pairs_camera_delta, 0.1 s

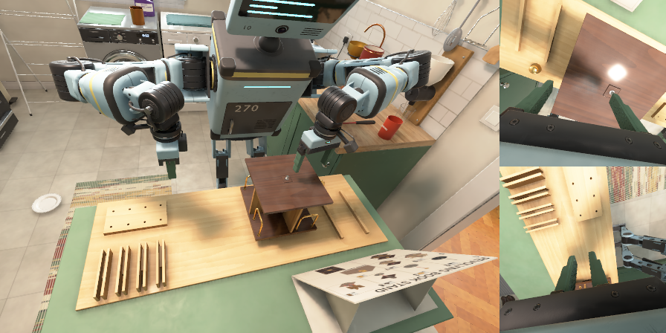R -213 11 651, -13 71 69, -25 -70 67, 22. L 189 -7 736, -13 70 70, -90 21 -38, 98. Base. Camera 749, 13 -70 -70

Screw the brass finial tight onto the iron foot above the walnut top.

R: position x=+0 y=+0 z=+0 | L: position x=+13 y=-8 z=+8 rotation rx=+1.2 ry=-6.5 rz=-6.4 grip=-40 | base forward=+0 left=+0 turn_left=+0.0
